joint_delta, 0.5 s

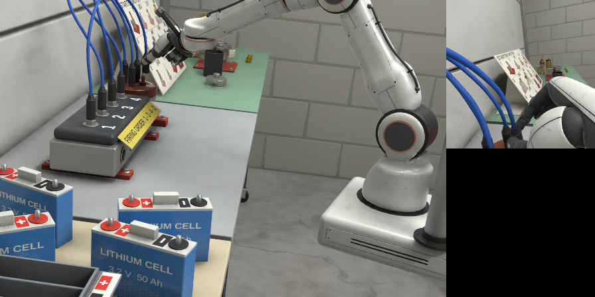R joints 5 29 89 -102 34 148, 878 -171 207, 74 1 -68, 24 -94 25, 4, tips 24 51 175, 23 88 178, 10 65 88, -15 61 79, -32 60 71. Torso joints 530. Base. Camera -115 1384 592, 39 -86 -34, -89 -44 9

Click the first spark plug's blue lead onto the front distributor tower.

R500507498513498488496t501528489i505466486m500500500r500500500l501500501 T499 B500500500
